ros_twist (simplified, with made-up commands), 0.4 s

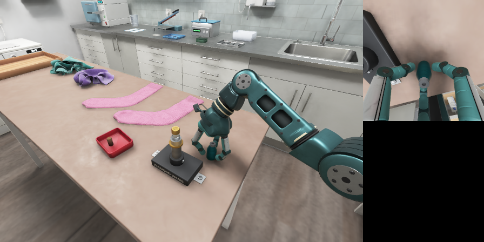R 564 -174 33, 0 0 -100, -82 -57 0, 42, tips 0 -29 152, 25 15 152, -25 15 153. Base. Camera 436 227 460, 42 -69 -60, -86 -51 -2

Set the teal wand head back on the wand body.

twist: {linear: {x: 0.000, y: 0.000, z: 0.000}, angular: {x: 0.00, y: 0.00, z: 0.00}}
gripper: {position: 0.026}
thumb: {thumb_x: 0.000, thumb_y: 0.018, thumb_z: 0.000}
index: {index_x: -0.015, index_y: -0.008, index_z: 0.000}
middle: {middle_x: 0.014, middle_y: -0.008, middle_z: 0.000}
cmd_vel: {linear: {x: 0.000, y: 0.000}, angular: {z: 0.000}}
